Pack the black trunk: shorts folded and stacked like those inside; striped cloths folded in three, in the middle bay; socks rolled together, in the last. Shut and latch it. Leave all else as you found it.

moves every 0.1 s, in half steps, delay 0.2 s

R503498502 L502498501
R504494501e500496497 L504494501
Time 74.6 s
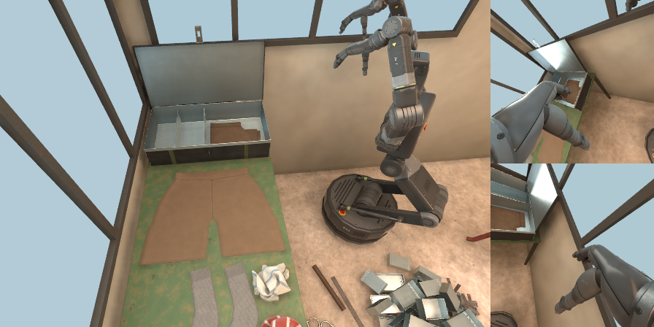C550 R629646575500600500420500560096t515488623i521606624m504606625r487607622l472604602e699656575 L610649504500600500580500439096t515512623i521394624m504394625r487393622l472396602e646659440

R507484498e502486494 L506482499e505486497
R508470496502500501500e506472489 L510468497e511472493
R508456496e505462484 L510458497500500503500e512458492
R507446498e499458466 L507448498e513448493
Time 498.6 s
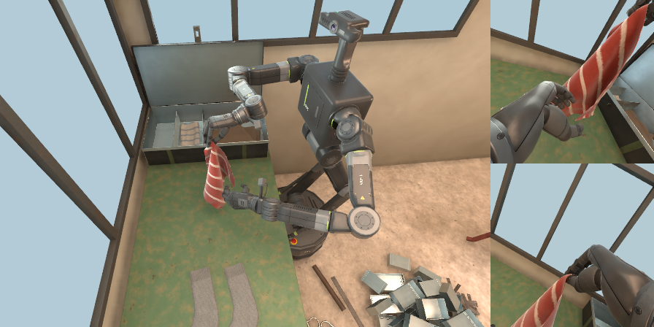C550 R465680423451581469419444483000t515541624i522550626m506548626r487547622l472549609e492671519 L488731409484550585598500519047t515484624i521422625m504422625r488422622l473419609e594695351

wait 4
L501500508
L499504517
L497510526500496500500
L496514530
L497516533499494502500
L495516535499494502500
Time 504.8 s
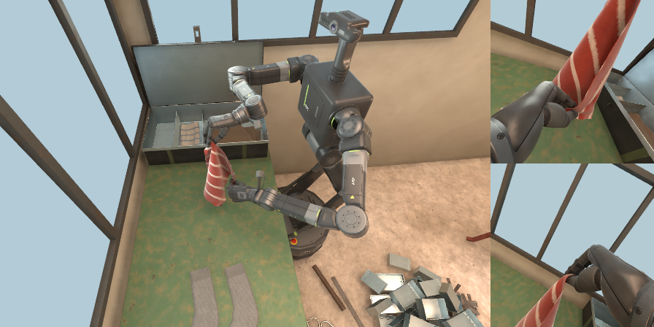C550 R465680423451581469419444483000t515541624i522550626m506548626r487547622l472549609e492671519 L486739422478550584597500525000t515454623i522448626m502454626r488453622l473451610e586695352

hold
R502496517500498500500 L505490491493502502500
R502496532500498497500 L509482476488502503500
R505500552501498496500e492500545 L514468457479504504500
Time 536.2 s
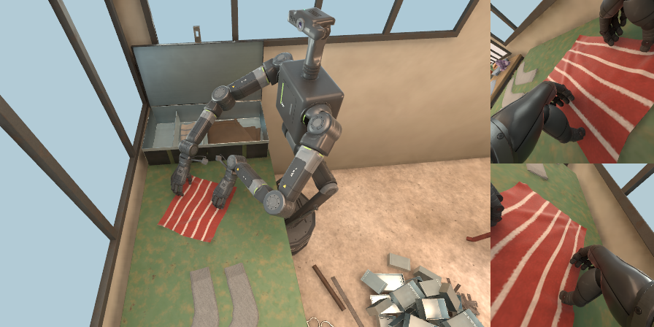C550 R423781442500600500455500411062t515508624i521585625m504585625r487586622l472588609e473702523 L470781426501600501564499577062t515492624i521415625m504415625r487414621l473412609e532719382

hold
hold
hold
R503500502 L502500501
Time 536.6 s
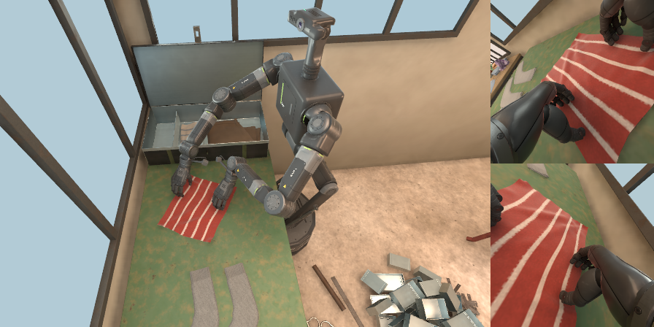C550 R423782442500600500455500411062t515508624i521585625m504585625r487586622l472588609e473703522 L470782426501600501564499577062t515492624i521415625m504415625r487414621l473412609e532719382

L502502501
R503500502 L502502501
hold
R502500501 Lm499499501
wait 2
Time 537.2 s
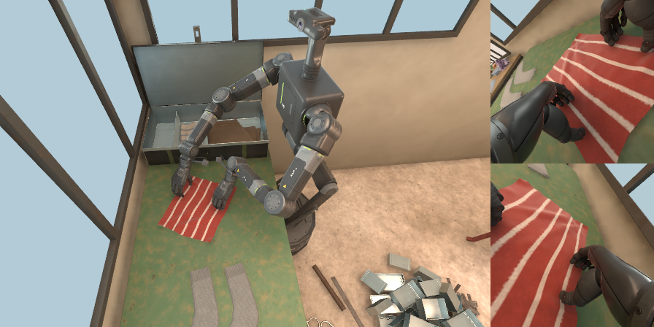C550 R423783442500600500455500411062t515508624i521585625m504585625r487586622l472588609e474703522 L470783425500600500564500577062t515492624i521415625m504415625r487414621l473412609e532719382

Rt500507500i500494500m500495500r500495500l501495500 Lt500494500i500506500m500505500r500505500l500505500
hold
Ri500494500m500495500r500495500l500496500 Lt500494500i500506500m500505500r500505500l500504500
Rt500504500i500495500m500495500r500495500l500496500 Lt500496500i500505500m500505500r500505500l500504500
Rt500504500i500495500r500495500l500496500 Lt500496500r500505500l500504500
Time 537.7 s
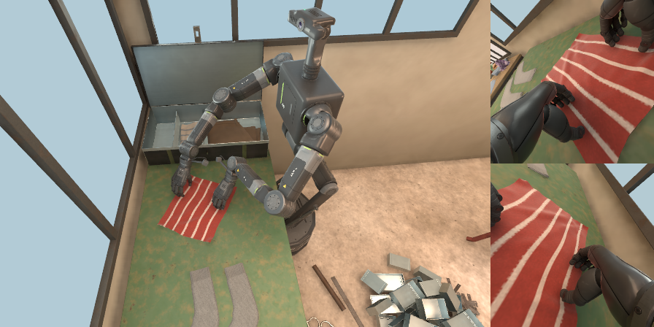C550 R423783441500600500455500411053t515513624i521581625m504582625r487582622l473583609e474703522 L470783425500600500564500577054t515488624i521419625m504418625r487418621l473416609e532719382

Ri500495500m500496500r500495500l500496500 Lt500496500i500504500m500504500r500505500l500504500
Rt500504500i500496500m500496500r500495500l500496500 Lt499496500i500504500m500504500r500505500l500504500
Ri500496500m500496500r500495500l500496500 Li500504500m500504500r500505500l500504500
Rt500503500i500496500m500496500r500495500l500496500 Lt500496500i500504500m500504500r500505500l500504500
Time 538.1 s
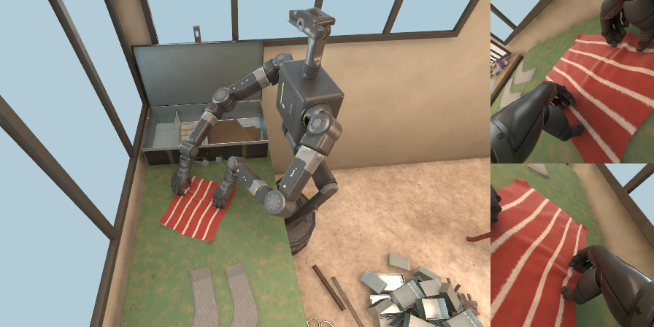C550 R423783441500600500455500411044t515518624i521575625m504577625r487576622l473579609e474703522 L470783425500600500564500577045t516483624i521424625m504423625r487424621l473421609e532719382

Rt500503500i500496500m500496500r500495500l500496500 Li500504500m500504500r500505500l500504500
Rt500503500i500496500m500496500r500495500l500496500 Lt500496500m500504500r500505500l500504500
Rt500503500i500496500m500496500r500495500l500496500 Lt500496500i500504500m500504500r500505500l500504500
Rt500503500i500496500m500496500r500495500l500495500 Lt500496500m500504500r500505500l500504500
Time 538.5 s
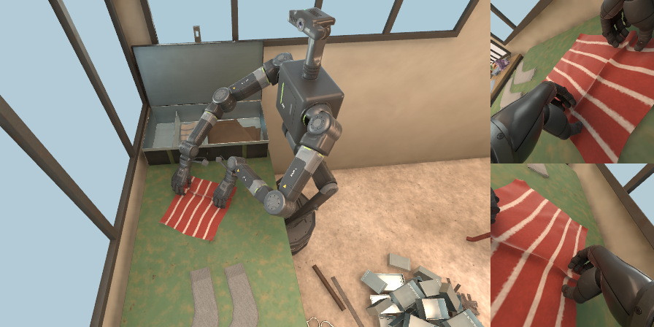C550 R423783441500600500455500411036t515521624i521571625m504572625r487570622l473573609e474703522 L470783425500600500564500577036t515479624i521429625m504427625r487430621l473426609e532719382

Rt499503500i500496500m500496500r500495500l500495500 Lt500496500i500503500m500504500r500505500l500505500
Rt499503500i500496500m500496500r500495500l500495500 Lt500496500i500504500m500504500r500505500l500505500
Rt500504500i500496500m500496500r500495500l500494500 Lt500496500m500504500r500505500l500505500
Rt500504500i500496500m500496500r500495500l500494500 Lt500496500i500504500m500504500r500505500l500505500
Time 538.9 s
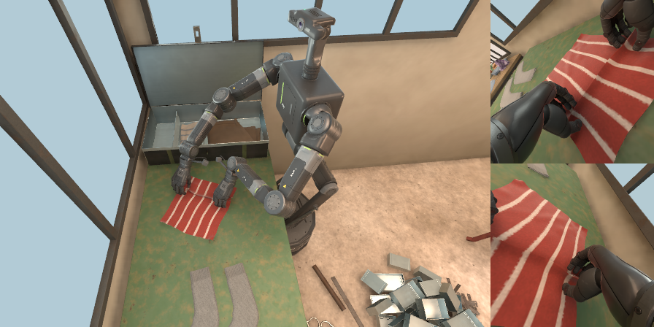C550 R423783442500600500455500411027t515524624i521566625m504567625r487563622l472567609e474703522 L470783425500600500564500577028t515475624i521432625m504432625r487437621l473431609e532719382

Rt500504500i500496500m500496500r500495500l500494500 Lt500496500i500504500m500504500r500505500l500505500
Rt500504500i500496500m500496500r500495500l500494500 Lt500495500i500504500m500504500r500505500l500505500
Rt500504500i500496500m500496500r500495500l500494500 Lt500495500i500504500m500504500r500505500l500505500
Rt500505500i500496500m500496500r500495500l500494500 Lt500495500i500505500m500504500r500505500l500505500
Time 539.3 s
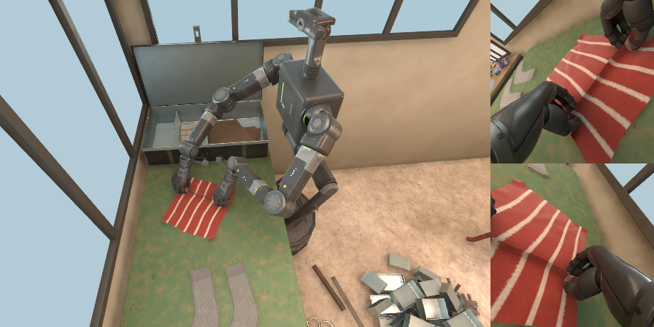C550 R423783442500600500455500411019t515528624i521561625m504562625r487557622l472560610e474703522 L470783425500600500564500577019t515471624i521436625m504437625r487443622l473438609e532719382

Rt500505500i500496500m500496500r500494500l500494500 Lt500495500i500505500m500504500r500505500l500506500
Rt500505500i500496500m500496500r500495500l501495500 Lt500495500i500505500m500504500r500505500l500506500
Rt500505500i499495500m500496500 Lt500495500i500506500m500504500l500506500
Rt500505500i499495500m500496500 Lt500495500i500506500m500505500
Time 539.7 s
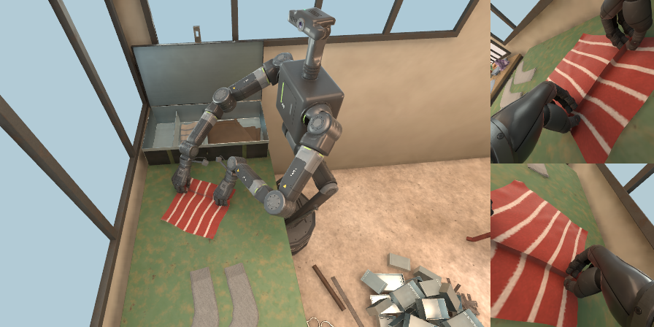C550 R423783442500600500455500411009t515533624i522556625m504557625r487550622l472552610e474703522 L470783425500600500564500577009t515465625i521440626m504442625r487449622l473445610e532719382

Rt500505500i500495500m500495500 Lt500495500i500507499m500505500
Rt500506500i500495499m500495500 Lt500494500i500508499m500505500
Rt500507500m500495500 Lt500493499i500506499m500505500
Rt500511497i499494498m500497499 Lt500496498i499504498m500502499
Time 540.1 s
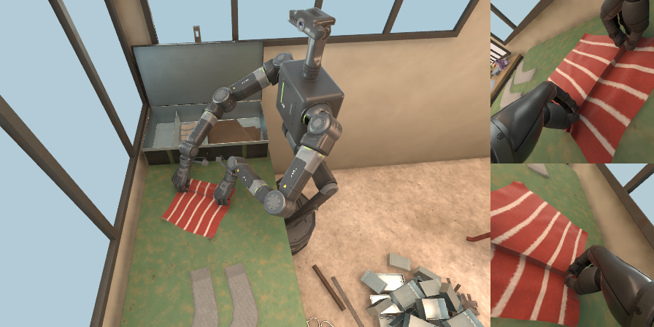C550 R423783441500600500455500411000t515537625i521552626m504552625r487547622l473549610e474703522 L470782425500600500564500577000t515461625i522445626m504447625r487453622l473450610e532719382

Rt502526489i498485494m500493496 Lt501480493i498513496m501506497
Rt504539479i497477489m501488493 Lt503465484i497520491m501510494
Rt506543476i498476488m501488493 Lt505455476i497524488m501512493
hold
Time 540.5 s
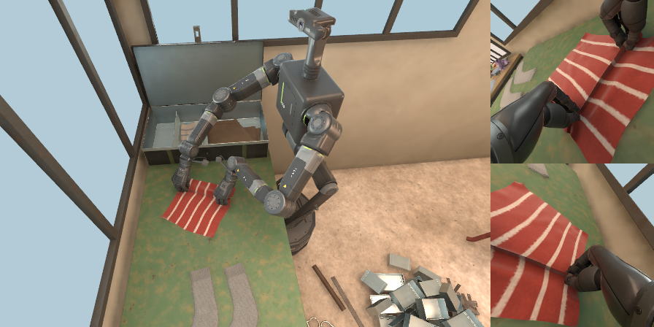C550 R423783441500600500455500411000t515538626i520551626m504550626r487547622l473549610e474703522 L469782425500600501564500577000t515462626i521447626m504449626r487453622l473451610e532719382

R500500503
Rt505541477
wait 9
R500492503 L503496500
R500484503 L503486500
R500470503e487478513 L503474500499502502500
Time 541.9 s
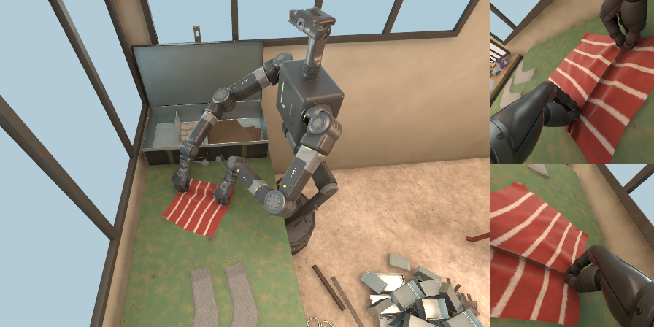C550 R423783441500600500455500411000t516539625i522550626m507550626r487547622l473549610e474703522 L470782426500600501564499577000t516459625i522446627m504450625r487453622l473451610e532719382

R502462501499500502500e485474516 L503464502499504502500
R500456503496502502500e483470522 L503460502496504502500
R502458504495504503500e484474526 L502460501495506503500e490482490
R499456504495506503500 L500458500495506503500
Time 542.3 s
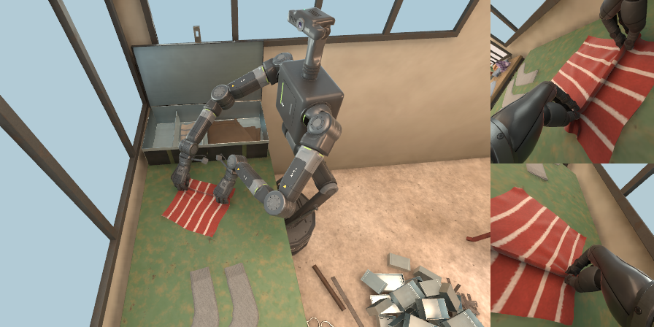C550 R423778442500600500455500411000t516539625i522550626m507550626r487547622l473549610e471699524 L470778425499600500565500576000t516459625i522446627m504450625r487453622l473451610e532718381

R499458504493506502500 L498460499495506503500
R498460506493504502500 L498460496495506503500
R498460506495504503500 L497460495496506505500
R498460506495504503500 L497462495496506505500
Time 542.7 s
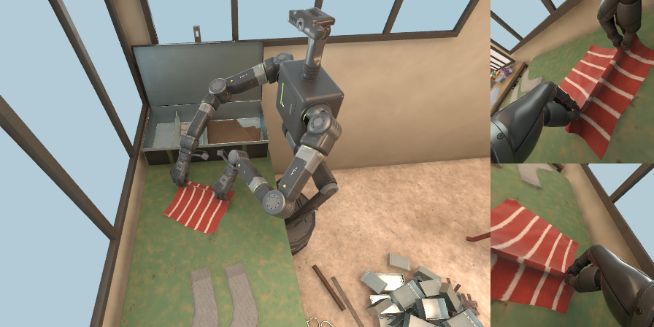C550 R423770442498600496452496412000t516539625i522550626m507550626r487547622l473549610e469694530 L469770425497600497568504573000t516459625i522446627m504450625r487453622l473451610e530715379

R499460504495504503500 L495464496495506503500
R498466506495504503500 L495468496495504503500
R501476506496504502500 L497476498498504503500
R501486506 L500486497499502502500
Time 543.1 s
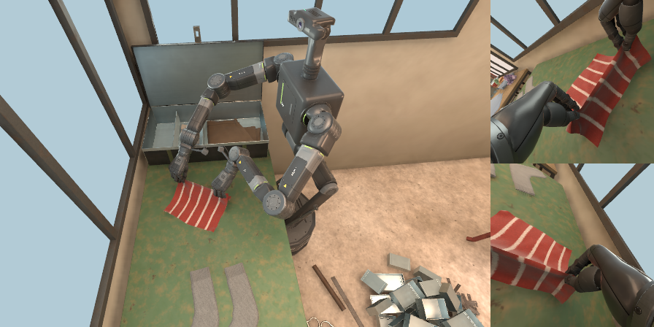C550 R422763442495600493450491414000t516539625i522550626m507550626r487547622l473549610e467691534 L468763424494600494571509570000t516459625i522445627m504450625r487453622l473451610e530712377

hold
hold
L502498501
hold
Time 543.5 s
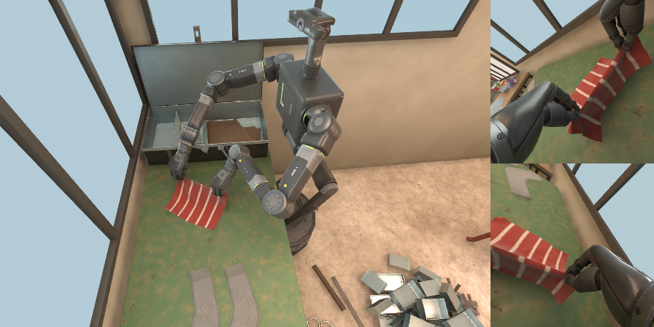C550 R422759443494599491448489415000t516539625i522550626m507550626r487547622l473549610e466690536 L467760423492599493572510569000t516459625i522445627m504450625r487453622l473451610e530711376

hold
R502498501
hold
hold
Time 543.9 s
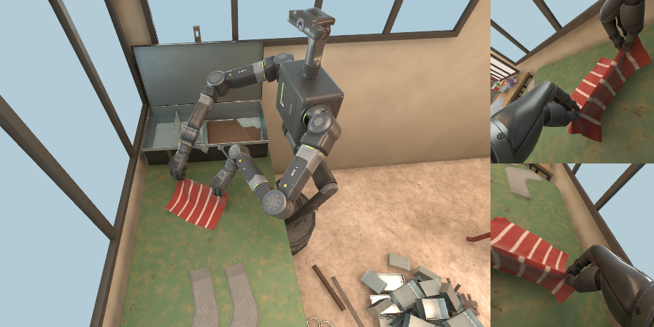C550 R422760443494599491448489415000t516539625i522550626m507550626r487547622l473549610e466690536 L467760423492599493572510569000t516459625i522445627m504450625r487453622l473451610e530711376

Re506520502
Re512542504
Re518556507
Re520556501
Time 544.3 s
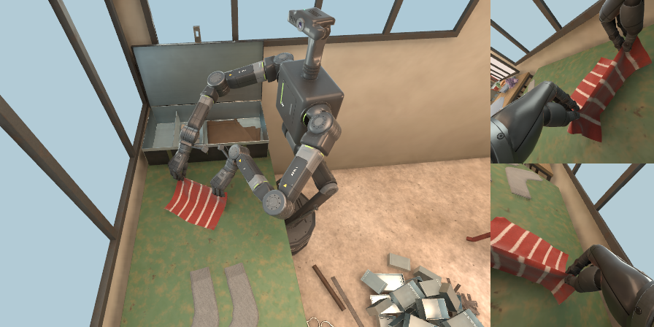C550 R422759443494599491448489415000t516539625i522550626m507550626r487547622l473549610e467691536 L467760423492599493572510569000t516459625i522445627m504450625r487453622l473451610e530711376

Re522554497
Re526554493
Re527554488
Re530552485
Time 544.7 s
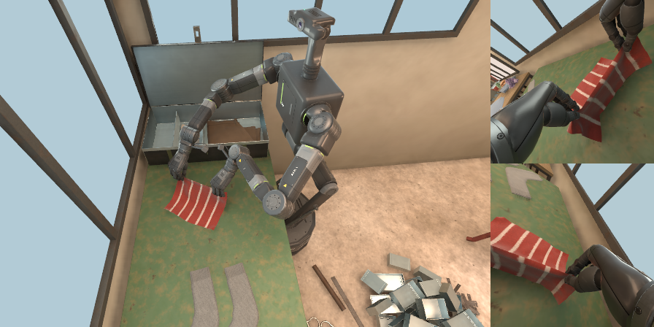C550 R422759443495599491448490415000t516539625i522550626m507550626r487547622l473549610e471702537 L467759423492599493572510569000t516459625i522445627m504450625r487453622l473451610e530711376

Re529548482
Re530544478
Re533542475
Re535540469
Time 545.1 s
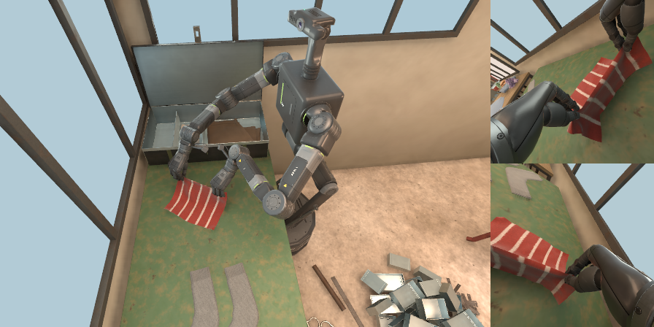C550 R422759443495599491449489415000t516539625i522550626m507550626r487547622l473549610e477712535 L467760423492599493572510569000t516459625i522445627m504450625r487453622l473451610e530711376

Re535538466
Re536534462
Re531526464
R502498501
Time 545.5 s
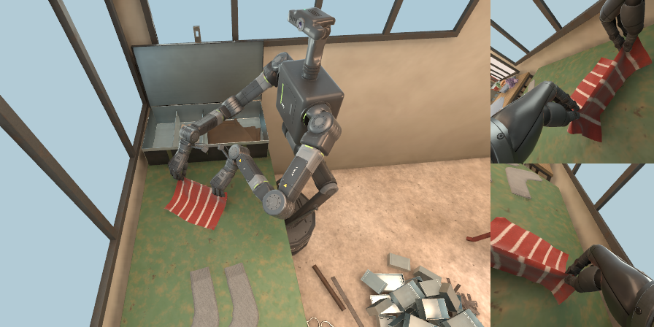C550 R422759443495599491449489415000t516539625i522550626m507550626r487547622l473549610e484721529 L467760423492599493572510569000t516459625i522445627m504450625r487453622l473451610e530711376

hold
R500498503
hold
hold
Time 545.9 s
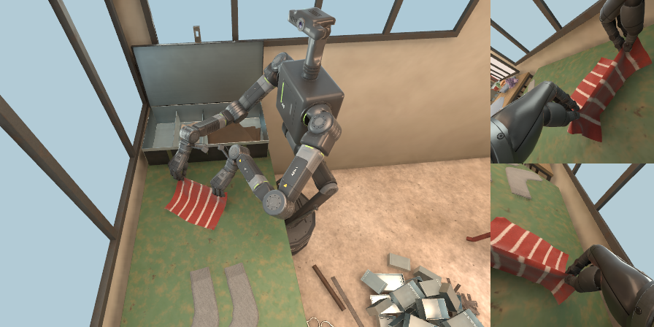C550 R422760443494599491448489415000t516539625i522550626m507550626r487547622l473549610e488724525 L467760423492599493572510569000t516459625i522445627m504450625r487453622l473451610e530710376

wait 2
R498484503499504502500 L497484498499504502500
R495468503497508500500 L491468493498508503500e496478486
R491450508496512502500 L482450488496512505500e493466479
R490438510495514503500 L478440485496516505500
R487432513493516505500e483486515 L476432486496518505500
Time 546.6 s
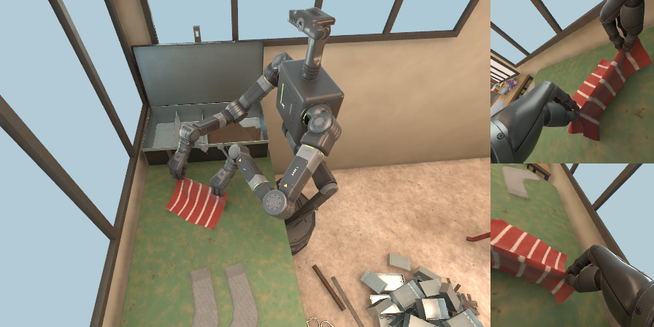C550 R421757443494599490446489416000t516539625i522550626m507550626r487547622l473549610e488724525 L466757422491599492573512567000t516459625i522445627m504450625r487453622l473451610e530709375

R487430513493516505500e478480521 L476430489496518505500m501511494
R488430516495516506500e470472528 L473430492495516506500
R489432517495516503500e474474523 L474432494495516506500
R489432520495516503500 L473432496495516506500
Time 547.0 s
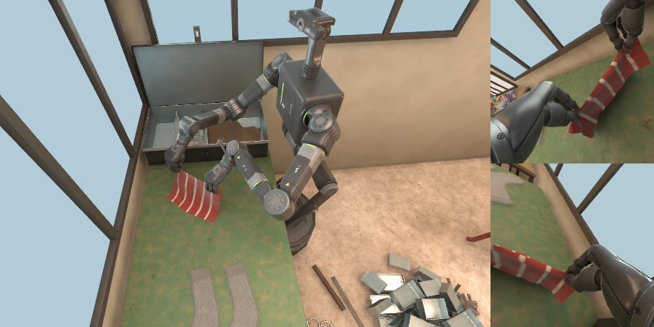C550 R418744445490599487438484423000t516539625i522550626m507550626r487547622l473549610e485722528 L461744419487599491580516557000t517459625i522445627m505450625r487453622l473451610e529701371

R489430520495514503500e479476514 L474432497496516505500
R489428520496514505500e474466520 L476428501498516506500
R490424523496514505500e473464517 L475424503498514506500
R490424525498514503500e476464514 L475422508499512504500
